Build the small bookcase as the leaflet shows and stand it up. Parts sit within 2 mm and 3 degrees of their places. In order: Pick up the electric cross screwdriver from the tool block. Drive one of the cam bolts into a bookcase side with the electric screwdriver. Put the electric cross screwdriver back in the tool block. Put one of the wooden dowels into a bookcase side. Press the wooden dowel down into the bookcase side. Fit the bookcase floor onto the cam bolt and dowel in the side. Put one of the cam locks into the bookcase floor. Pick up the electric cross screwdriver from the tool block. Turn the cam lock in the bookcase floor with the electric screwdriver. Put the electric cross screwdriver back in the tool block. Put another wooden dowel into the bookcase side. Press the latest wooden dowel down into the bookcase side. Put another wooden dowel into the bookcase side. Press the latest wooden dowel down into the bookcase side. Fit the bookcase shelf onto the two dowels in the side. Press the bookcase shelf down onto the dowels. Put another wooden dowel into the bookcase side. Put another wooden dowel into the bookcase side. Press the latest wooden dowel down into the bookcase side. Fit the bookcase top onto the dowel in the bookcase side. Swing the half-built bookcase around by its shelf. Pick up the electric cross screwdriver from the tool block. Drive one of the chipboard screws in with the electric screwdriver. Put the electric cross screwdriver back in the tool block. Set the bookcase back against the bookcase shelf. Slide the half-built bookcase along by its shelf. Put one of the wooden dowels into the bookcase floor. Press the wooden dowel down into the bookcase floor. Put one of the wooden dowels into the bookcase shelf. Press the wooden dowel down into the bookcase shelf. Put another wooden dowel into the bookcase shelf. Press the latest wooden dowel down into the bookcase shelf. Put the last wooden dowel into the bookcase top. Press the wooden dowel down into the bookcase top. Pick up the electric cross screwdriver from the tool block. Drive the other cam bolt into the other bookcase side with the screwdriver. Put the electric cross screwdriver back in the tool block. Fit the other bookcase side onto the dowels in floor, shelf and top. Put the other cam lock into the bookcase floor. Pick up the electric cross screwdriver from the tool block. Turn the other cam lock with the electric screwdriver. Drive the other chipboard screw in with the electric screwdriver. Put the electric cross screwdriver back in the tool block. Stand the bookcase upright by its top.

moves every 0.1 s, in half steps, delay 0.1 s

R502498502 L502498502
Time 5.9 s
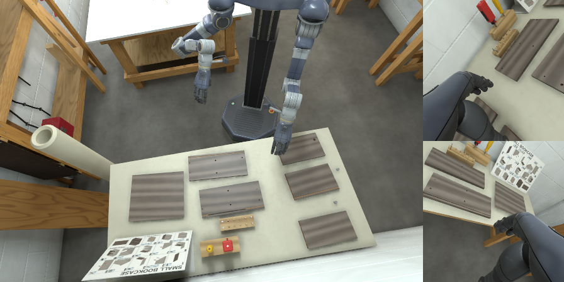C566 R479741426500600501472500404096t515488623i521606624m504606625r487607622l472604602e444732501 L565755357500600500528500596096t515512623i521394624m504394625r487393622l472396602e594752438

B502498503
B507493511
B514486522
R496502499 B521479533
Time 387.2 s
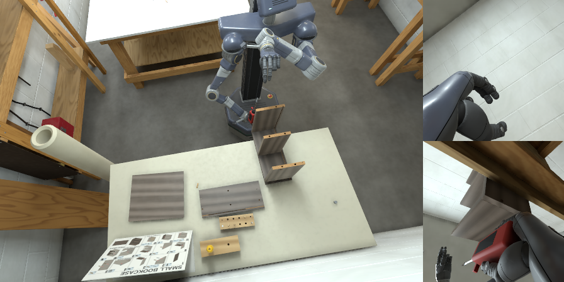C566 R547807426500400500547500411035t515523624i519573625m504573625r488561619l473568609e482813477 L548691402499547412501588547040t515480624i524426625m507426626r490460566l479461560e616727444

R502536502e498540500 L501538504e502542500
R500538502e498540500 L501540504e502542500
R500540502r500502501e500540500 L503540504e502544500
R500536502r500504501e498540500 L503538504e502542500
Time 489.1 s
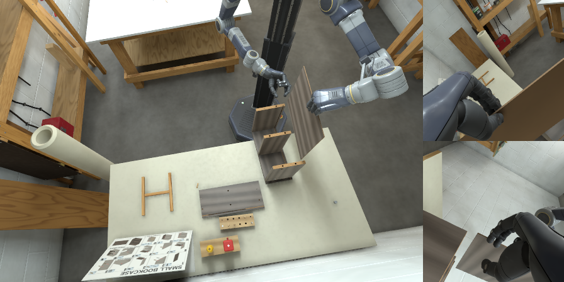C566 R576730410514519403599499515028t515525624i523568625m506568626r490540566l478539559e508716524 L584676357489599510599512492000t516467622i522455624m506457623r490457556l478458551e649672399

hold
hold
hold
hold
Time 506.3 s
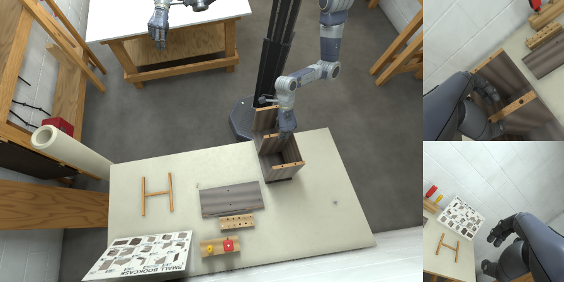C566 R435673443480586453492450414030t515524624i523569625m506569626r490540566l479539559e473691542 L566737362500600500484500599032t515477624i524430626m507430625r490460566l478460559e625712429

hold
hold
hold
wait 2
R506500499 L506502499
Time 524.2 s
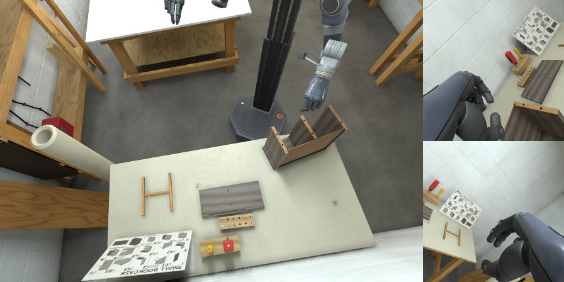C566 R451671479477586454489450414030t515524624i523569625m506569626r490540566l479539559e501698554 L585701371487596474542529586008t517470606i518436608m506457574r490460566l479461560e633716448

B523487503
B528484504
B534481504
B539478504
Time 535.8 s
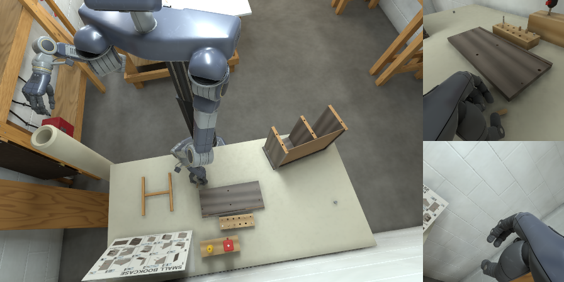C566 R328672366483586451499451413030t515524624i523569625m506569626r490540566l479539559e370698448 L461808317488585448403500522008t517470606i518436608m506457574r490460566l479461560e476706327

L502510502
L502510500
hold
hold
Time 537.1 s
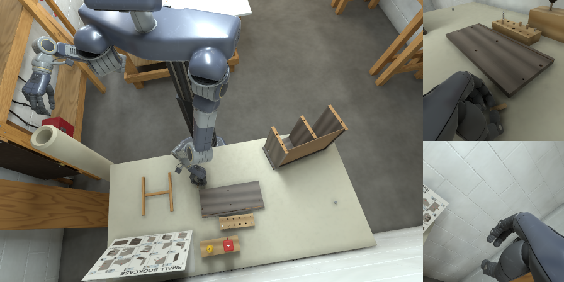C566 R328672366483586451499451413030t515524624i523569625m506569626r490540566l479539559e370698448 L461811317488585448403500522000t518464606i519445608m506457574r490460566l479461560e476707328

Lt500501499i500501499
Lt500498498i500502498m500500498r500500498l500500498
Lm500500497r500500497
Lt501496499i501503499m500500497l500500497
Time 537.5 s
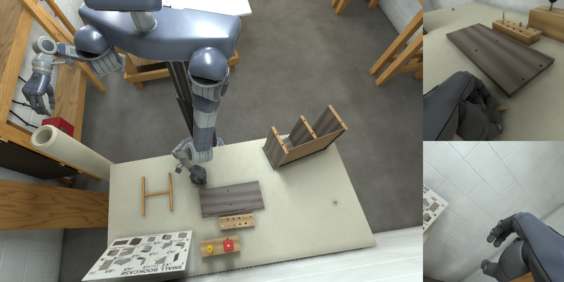C566 R328672366483586451499451413030t515524624i523569625m506569626r490540566l479539559e370698448 L461811317488585448403500522000t518464606i519446608m506457573r490460565l479461559e476707328

Lt500498499i500502499m500500497r500500497
Lm500500497r500500497l500500498
Lt500499500l500499498
Lr499499498
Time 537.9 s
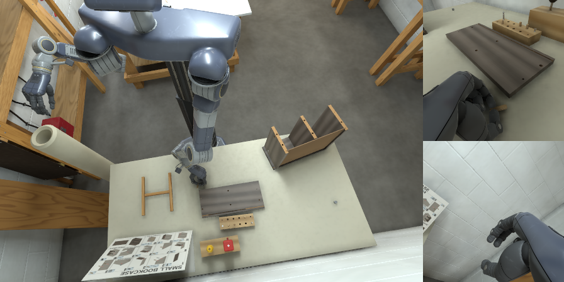C566 R328672366483586451499451413030t515524624i523569625m506569626r490540566l479539559e370698448 L461811317488585448403500522000t518464606i519446608m506457569r491460561l479461556e476707328

L502496502
L502492502
L502488500
L502486500
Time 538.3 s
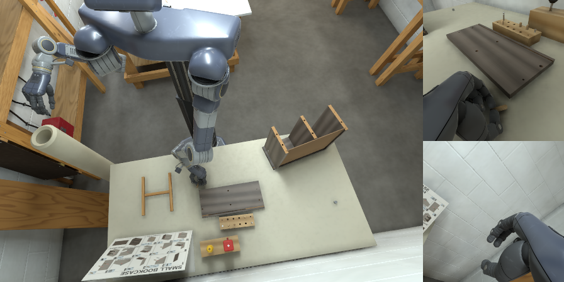C566 R328672366483586451499451413030t515524624i523569625m506569626r490540566l479539559e370698448 L461809317488585448402500522000t518464606i519446608m506457568r490459560l478460555e476707327

L502484500t500497499
L502482500
L502478502
L502476500
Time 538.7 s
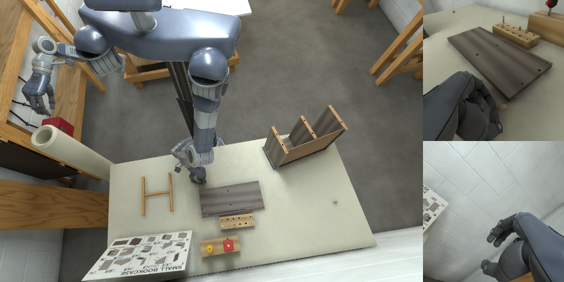C566 R328672366483586451499451413030t515524624i523569625m506569626r490540566l479539559e370698448 L461806317488585448403500522000t518464606i519446608m506457568r490459560l478460555e478705324

L502484500
hold
hold
hold
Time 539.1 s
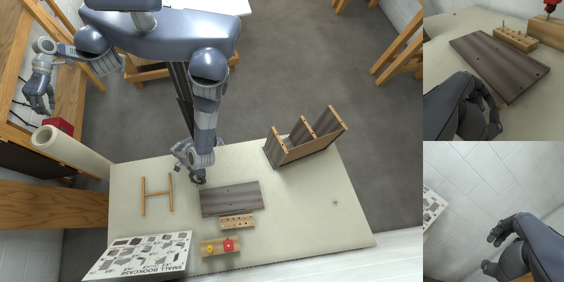C566 R328672366483586451499451413030t515524624i523569625m506569626r490540566l479539559e370698448 L461803317488585448402500522000t518464606i519446608m506457568r490459560l478460555e478704322

L500480502
L500458502
L502452500
L504460499
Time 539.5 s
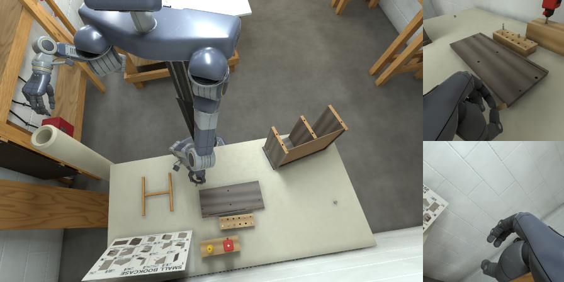C566 R328672366483586451499451413030t515524624i523569625m506569626r490540566l479539559e370698448 L460797317488585448403500522000t518464606i519446608m506457568r490459560l478460555e480700318

L504476501
hold
hold
hold
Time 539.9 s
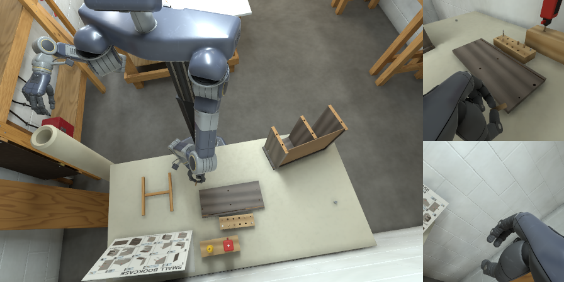C566 R328672366483586451499451413030t515524624i523569625m506569626r490540566l479539559e370698448 L461793317488585448402500522000t518464606i519446608m506457568r490459560l478460555e480699316

B497501503
B488502513
B475503528
B462505542
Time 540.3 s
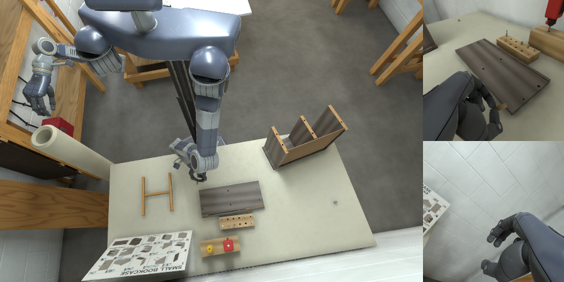C566 R331672364485586451502451413030t515524624i523569625m506569626r490540566l479539559e371698449 L466793321491585448402500518000t518464606i519446608m506457568r490459560l478460555e486699322

B452506553
B445506561
B440506567
B438507569
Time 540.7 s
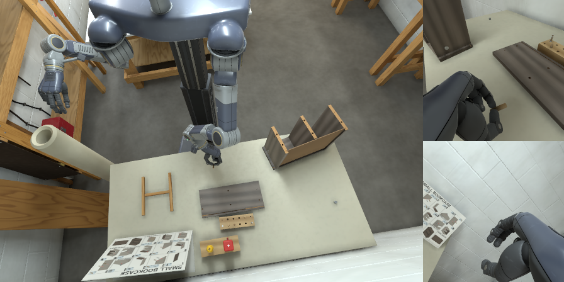C566 R351671367494586449518450415030t515524624i523569625m506569626r490540566l479539559e374698456 L491793348500585447400500500000t518464606i519446608m506457568r490459560l478460555e509699352

B440506568
B445505563
B452505554
B461505543
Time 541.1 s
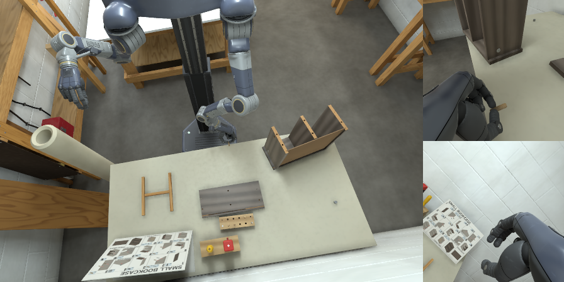C566 R369671372504586448534450420030t515524624i523569625m506569626r490540566l479539559e374698463 L510793380510585448402500481000t518464606i519446608m506457568r490459560l478460555e528699387

B472504531
B485502517
hold
hold
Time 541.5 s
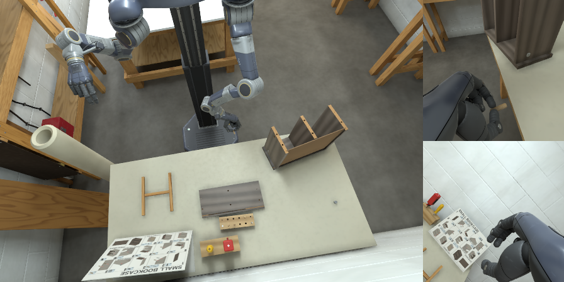C566 R374671375507585449539450422030t515524624i523569625m506569626r490540566l479539559e374698466 L515793391513585448403500475000t518464606i519446608m506457568r490459560l478460555e532699399

hold
hold
hold
hold
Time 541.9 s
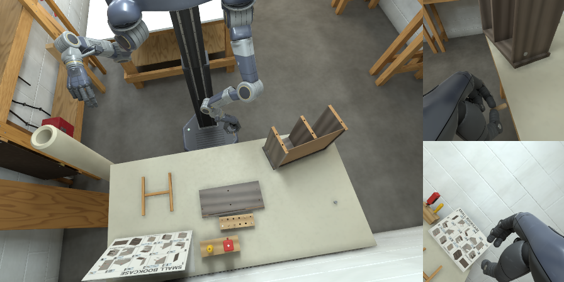C566 R373672373507586449539451422030t515524624i523569625m506569626r490540566l479539559e374698465 L514793389513585449403500475000t518464606i519446608m506457568r490459560l478460555e532699398

L499494496491496505500
L498490484481490509500
L495488476475486511500
L493486475472486514500
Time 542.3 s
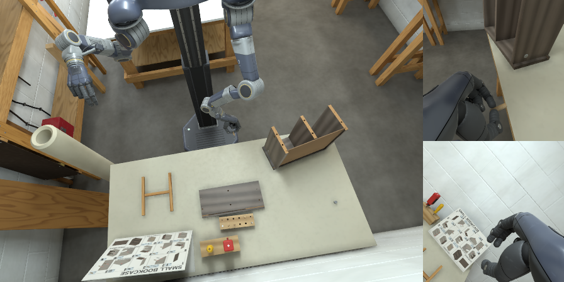C566 R374671373507586449539450422030t515524624i523569625m506569626r490540566l479539559e374698465 L514791387512579440405491470000t518464606i519446608m506457568r490459560l478460555e533699399

L493484475468486516500
L495484474468484516500
L493484477468484516500
L493484477470484516500
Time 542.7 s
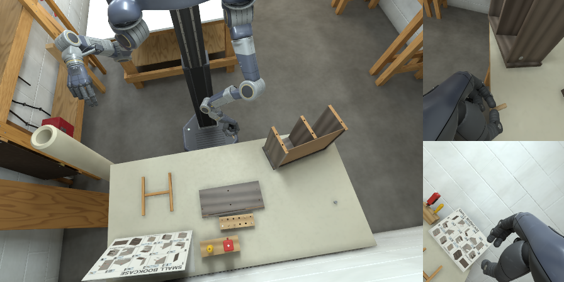C566 R374671373507586449539451422030t515524624i523569625m506569626r490540566l479539559e374698465 L512787380511564424411472463000t518464606i519446608m506457568r490459560l478460555e534699399

L493484477470484518500
L493484477470484518500
L493484479472484518500
L495482478472482518500
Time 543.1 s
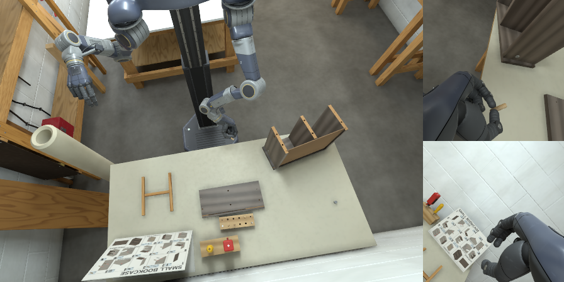C566 R374672373507586449539451422030t515524624i523569625m506569626r490540566l479539559e374698465 L510783374514548413421452461000t518464606i519446608m506457568r490459560l478460555e535699400

L495480480472482520500
L493482481472484520500
L493482479470484520500
L495482478472482520500
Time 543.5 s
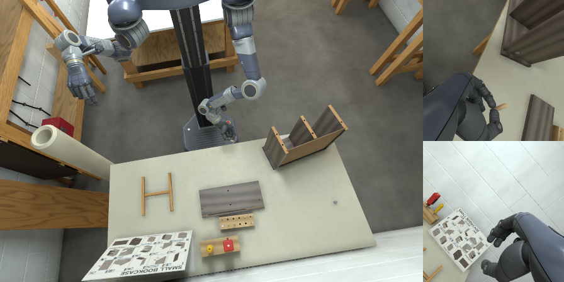C566 R374672373507586449539451422030t515524624i523569625m506569626r490540566l479539559e374698465 L508778369520531407435433464000t518464606i519446608m506457568r490459560l478460555e536700400

L498482482474482520500
L498482482472482520500
L498480484472482520500
L500480482475482522500
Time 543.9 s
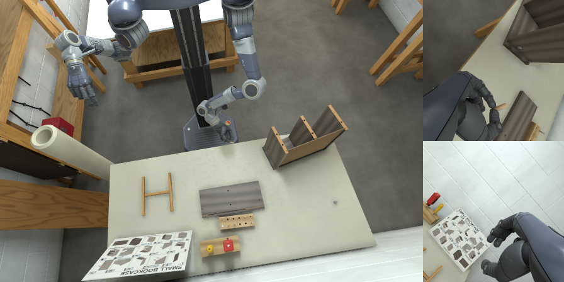C566 R374672373507586449539451422030t515524624i523569625m506569626r490540566l479539559e374698465 L508774364530516406452418471000t518464606i519446608m506457568r490459560l478460555e537700401

L500480482475484522500
L500480482475484522500
L502482484475482522500
L502482484475482522500
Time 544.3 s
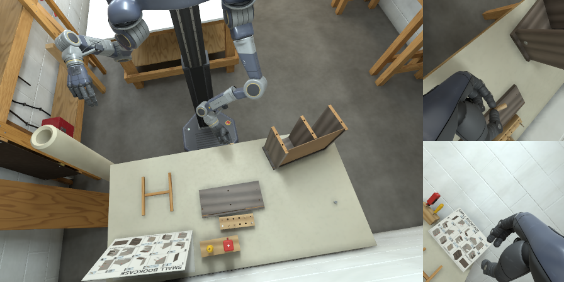C566 R374672373507586449539451422030t515524624i523569625m506569626r490540566l479539559e374698465 L508769360541504409470406482000t518464606i519446608m506457568r490459560l478460555e539701402

L504480483474482520500
L506480485475482522500
L506480483475482522500
L506480483475480522500
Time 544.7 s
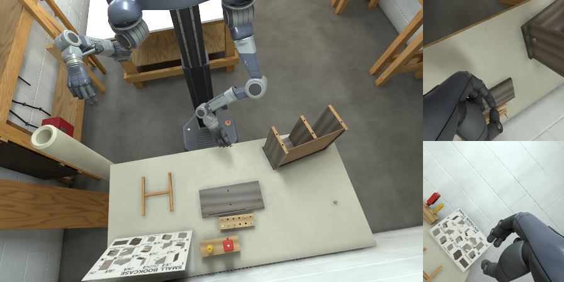C566 R374672373507586449539451422030t515524624i523569625m506569626r490540566l479539559e374698465 L509765356553495415487401497000t518464606i519446608m506457568r490459560l478460555e540701403

L508480485475480522500
L508482485476484519500
L505488491485490512500
hold
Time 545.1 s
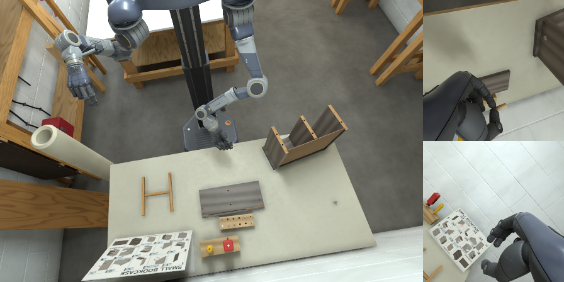C566 R374672373507586449539451422030t515524624i523569625m506569626r490540566l479539559e374698465 L511761353564491424500401512000t518464606i519446608m506457568r490459560l478460555e540702404

hold
hold
L507492495489492510500
L514484486480484519500
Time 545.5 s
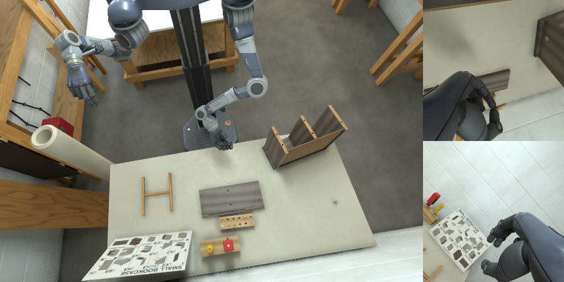C566 R374672373507586449539451422030t515524624i523569625m506569626r490540566l479539559e374698465 L511760352566490426503401516000t518464606i519446608m506457568r490459560l478460555e541702405

L516480484477480521500
L516480484474480520500
L516480486474480520500
L516480486475480522500
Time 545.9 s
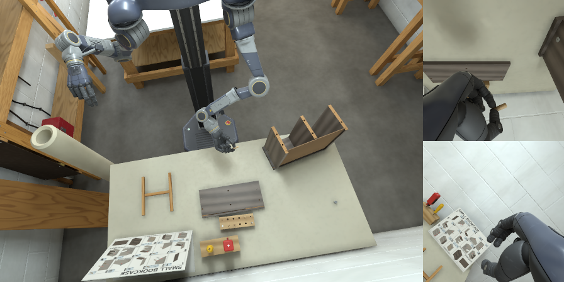C566 R374672373507586449539451422030t515524624i523569625m506569626r490540566l479539559e374698465 L515756349578489439514407535000t518464606i519446608m506457568r490459560l478460555e542702406

L520480487477480521500
L522480487476480519500
L524480487474478518500
L526480486474478520500
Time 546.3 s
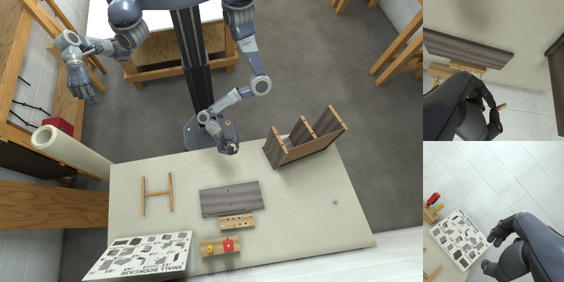C566 R374671373507586449539451422030t515524624i523569625m506569626r490540566l479539559e374698465 L520752346589492454521418554000t518464606i519446608m506457568r490459560l478460555e544702407

L526480486474478520500
L529480488476478517500
L533480490476478517500
L535480491474478518500
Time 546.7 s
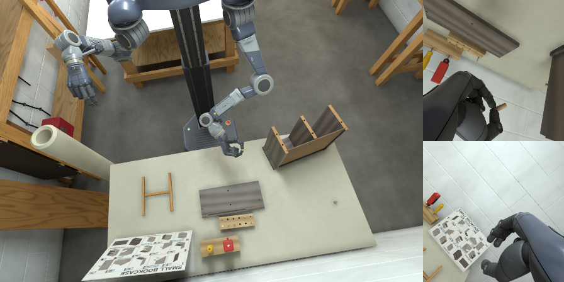C566 R374672373507586449539451422030t515524624i523569625m506569626r490540566l479539559e374698465 L526748343596499471521433571000t518464606i519446608m506457568r490459560l478460555e546703409

L537482491474478516500e512496502
L537482493476478515500
L539480493476476515500
L541480492476476515500
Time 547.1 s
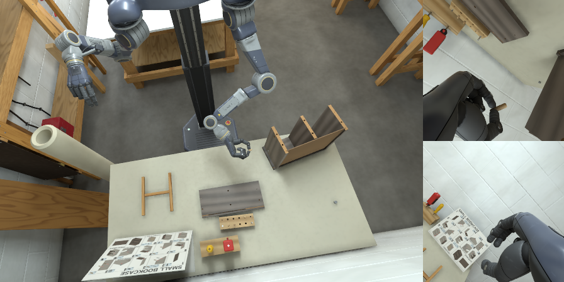C566 R374671373507586449539451422030t515524624i523569625m506569626r490540566l479539559e374698465 L535744342599507488514450586000t518464606i519446608m506457568r490459560l478460555e549702410

L544482496476476515500
L548482500476476513500
L551482503476474513500
L553482503475474511500
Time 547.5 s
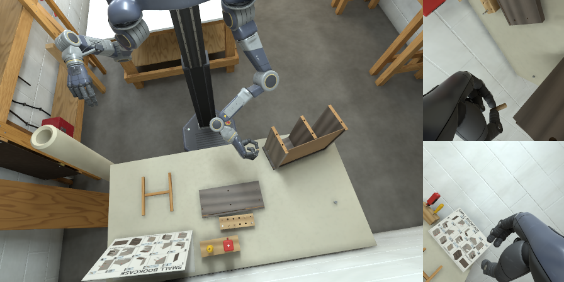C566 R374671373507586449539451422030t515524624i523569625m506569626r490540566l479539559e374698465 L545741342598518504502468595000t518464606i519446608m506457568r490459560l478460555e551703413

L555484505475474511500
L555484507475472511500
L558486512477472511500
L561486516477472509500e516498514
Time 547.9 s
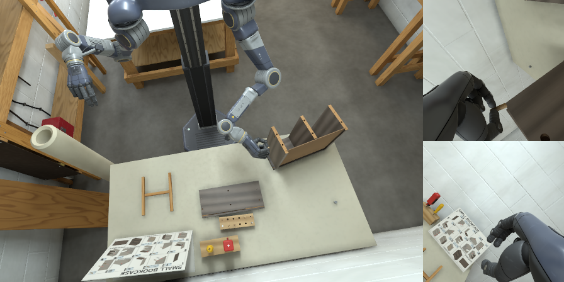C566 R374671373507586449539451422030t515524624i523569625m506569626r490540566l479539559e374698465 L557738343594528520483485597000t518464606i519446608m506457568r490459560l478460555e554703416

L563488520477472509500e516498514
L561488520479472507500
L553490517483476506500
L540492513487482506500
